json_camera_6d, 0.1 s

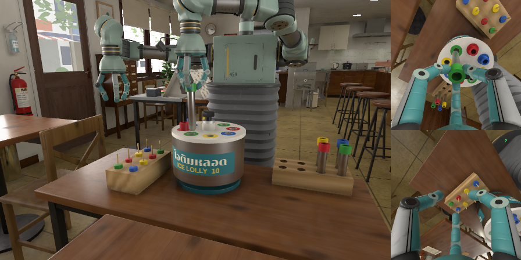R -298 -122 954, 1 97 25, 99 1 -11, 56, tips 0 -36 147, 31 18 147, -31 18 147. L -13 -136 785, 1 97 25, -73 -17 66, 26, tips 0 22 146, 18 -10 145, -18 -10 145. Base. Camera 1129, -1 -97 -25
{"right": {"position": [-0.298, -0.122, 0.954], "rotation": [0.112, -0.249, 0.962, 0.994, 0.014, -0.112], "gripper": 0.056, "thumb": [0.000, -0.036, 0.147], "index": [0.031, 0.018, 0.147], "middle": [-0.031, 0.018, 0.147]}, "left": {"position": [-0.013, -0.136, 0.785], "rotation": [-0.679, 0.193, -0.708, -0.734, -0.166, 0.658], "gripper": 0.026, "thumb": [0.000, 0.022, 0.146], "index": [0.018, -0.010, 0.145], "middle": [-0.018, -0.010, 0.145]}, "base": [0.000, 0.000, 0.000]}

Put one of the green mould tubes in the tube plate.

{"right": {"position": [-0.298, -0.122, 0.954], "rotation": [0.112, -0.249, 0.962, 0.994, 0.014, -0.112], "gripper": 0.056, "thumb": [0.000, -0.036, 0.146], "index": [0.032, 0.018, 0.147], "middle": [-0.030, 0.018, 0.146]}, "left": {"position": [-0.016, -0.123, 0.790], "rotation": [-0.679, 0.193, -0.708, -0.734, -0.167, 0.658], "gripper": 0.011, "thumb": [0.000, 0.010, 0.140], "index": [0.004, 0.000, 0.138], "middle": [-0.003, 0.000, 0.137]}, "base": [0.000, 0.000, 0.000]}
